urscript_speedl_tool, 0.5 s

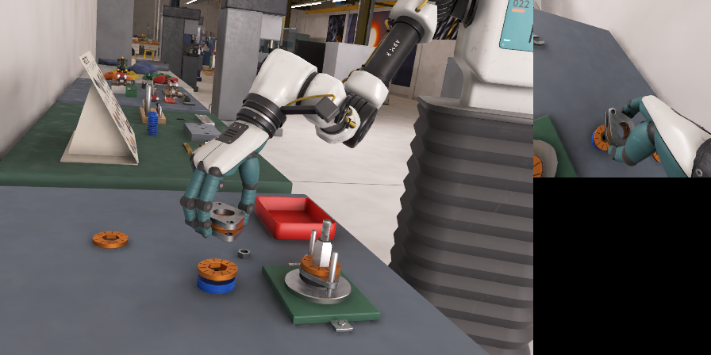R -34 235 652, 0 100 1, -73 1 -69, 51, tips 16 13 125, 24 79 125, 6 79 125, -10 43 56, -22 41 51. Base. Camera 333, 3 25 97, 99 -11 0

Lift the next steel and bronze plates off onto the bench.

speedl(in_tool([-0.001, 0.002, 0.024, 0.00, 0.00, 0.00]), a=5)
rq_move(158)
set_thumb([0.000, 0.000, 0.000])
set_index([0.000, 0.000, 0.000])
set_middle([0.000, 0.000, 0.000])
set_ring([0.000, 0.000, 0.000])
set_little([0.000, 0.000, 0.000])
set_base([0.000, 0.000, 0.000])
